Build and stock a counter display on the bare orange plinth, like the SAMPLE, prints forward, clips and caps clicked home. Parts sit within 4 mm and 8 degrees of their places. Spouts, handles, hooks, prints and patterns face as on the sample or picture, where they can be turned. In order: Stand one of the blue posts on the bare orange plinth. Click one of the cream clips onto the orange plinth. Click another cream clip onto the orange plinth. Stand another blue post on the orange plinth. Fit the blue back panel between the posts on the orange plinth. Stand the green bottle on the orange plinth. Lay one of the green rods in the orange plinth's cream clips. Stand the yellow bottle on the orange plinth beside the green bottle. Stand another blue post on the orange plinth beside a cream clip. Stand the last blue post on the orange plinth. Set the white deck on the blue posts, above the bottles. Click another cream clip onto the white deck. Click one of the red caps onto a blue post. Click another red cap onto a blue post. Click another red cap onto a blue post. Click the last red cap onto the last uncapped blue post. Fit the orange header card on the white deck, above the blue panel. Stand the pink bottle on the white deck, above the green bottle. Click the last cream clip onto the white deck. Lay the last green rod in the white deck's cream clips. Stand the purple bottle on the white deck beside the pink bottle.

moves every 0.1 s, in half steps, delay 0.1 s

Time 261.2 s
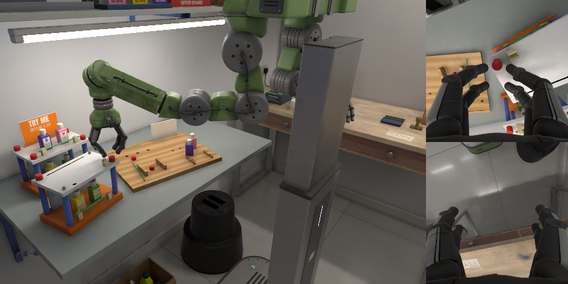C526 R664638621500600500440500580126t518426647i518574647m482574647r482426647e607594573 L419622483500600498415499447025t518520647i518479646m482480646r482521646e493582481

L501502498t500494500i500504500m500504500r500496500
L501502498t500494500i500504500m500504500r500496500
L501502498t500494500i500504500m500504500r500496500
L501502498i500504500m500504500r500496500
L501502498i500504500m500504500r500496500
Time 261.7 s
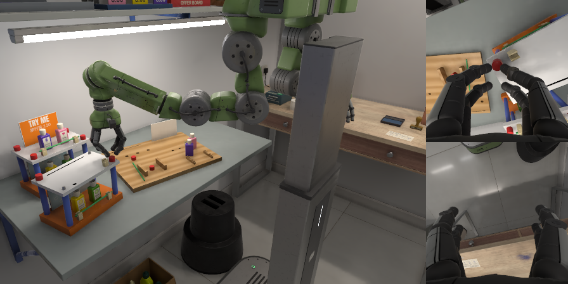C526 R664638621500600500440500580126t518426647i518574647m482574647r482426647e607594573 L419623483500600498415499447010t518511647i518484646m482485646r482515646e493583481

L501504498i500504500m500504500r500496500
L501504498t500499500i500501500m500501500r500499500
L500508497501500498500t500496498i500505498m500505498r500495498
L500516497t500492497i500510496m500510496r500490496
L500526497501500496500t500499500i500501500m500501500r500499500
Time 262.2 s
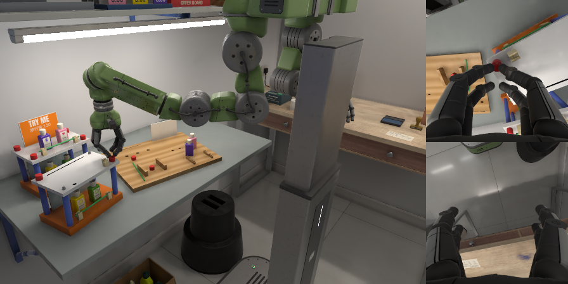C526 R664638621500600500440500580126t518426647i518574647m482574647r482426647e607594573 L419624482501600499416500446005t518508646i518487646m482490646r482510646e492583481

L498534496500500493500t500497499i500507498m500502499r500497499
L498538496t500494498i500512496m500506498r500494498
Lt500493497i500513495m500508496r500492496
L498536496t500492497i500516495m500510496r500490496
Lt500491497i500517494m500510495r500490495
